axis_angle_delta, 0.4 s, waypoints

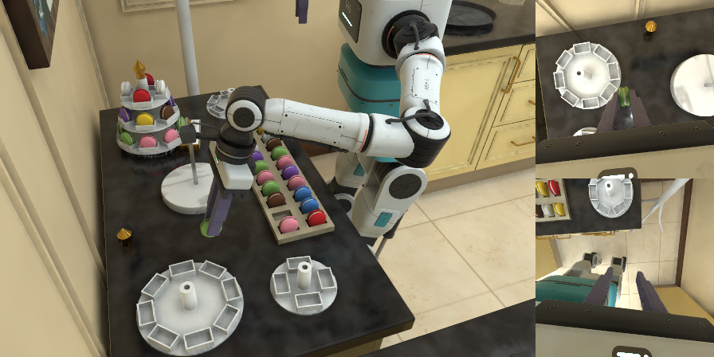R 240 -179 249, 0 0 -100, 0 -100 0, 50. L 524 516 95, 30 6 -95, 21 -98 1, 21. Base. Camera 472 1120 707, -7 -76 -64, -99 10 -1

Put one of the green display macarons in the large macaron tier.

right position: 0.0 0.0 0.0; rotation: -0.21 0.98 -0.07 0.1
left position: 6.1 3.6 -2.7; rotation: -0.09 -0.84 -0.54 0.7; gripper: 1.5
base: 0.0 0.0 0.0
